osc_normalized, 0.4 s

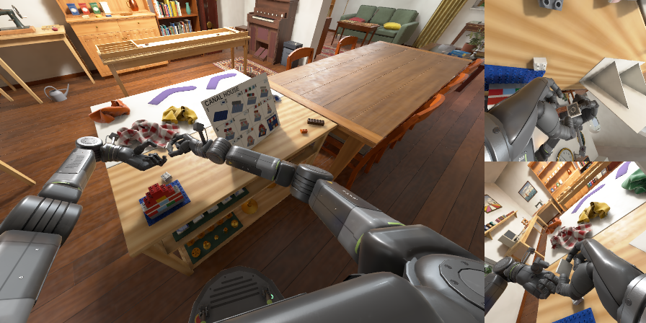R 598 151 144, 0 96 -28, 99 -3 -10, 15, tips 17 26 107, 17 67 108, 6 45 64, -10 41 58, -22 41 53. L 596 175 140, 0 -96 26, 18 26 95, 28, tips 16 -17 107, 16 -76 108, 6 -43 74, -10 -40 66, -21 -39 60. Base. Head -13 46. Camera 97 -17 587, 64 -16 -75, -23 -97 1

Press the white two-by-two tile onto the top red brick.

[-0.019, -0.021, 0.044, -0.111, -0.032, 0.039, 1.00, 0.000, 0.000, 0.000, 0.000, 0.000, 0.000, 0.000, 0.000, 0.000, 0.000, 0.000, 0.000, 0.000, 0.000, 0.000, -0.075, 0.096, -0.017, 0.069, -0.062, -0.041, 0.41, 0.000, 0.000, 0.000, 0.000, 0.000, 0.000, 0.000, 0.000, 0.000, 0.000, 0.000, 0.000, 0.000, 0.000, 0.000, 0.000, 0.000, 0.000, 0.000, 0.000]
